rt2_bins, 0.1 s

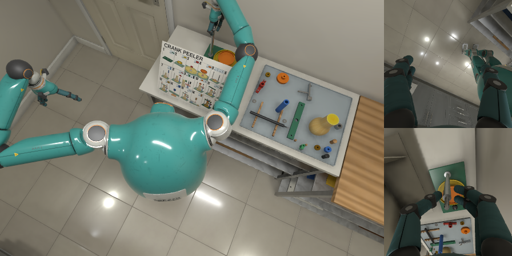R 595 -301 229, 1 1 -100, 77 -64 0, 22, tips 0 -20 146, 12 19 146, -12 19 146. L 232 430 277, 0 0 -100, 0 -100 0, 126, tips 0 75 145, 12 -74 147, -12 -74 147. Base. Camera -216 -111 1131, 30 -3 -95, -9 -100 0

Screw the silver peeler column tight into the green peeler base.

0 128 129 128 128 127 170 210 128 128 128 128 128 128 128 128 128 128 128 128 128 128 128 0 128 128 128 128 128 128 128 128 128 128 128 128
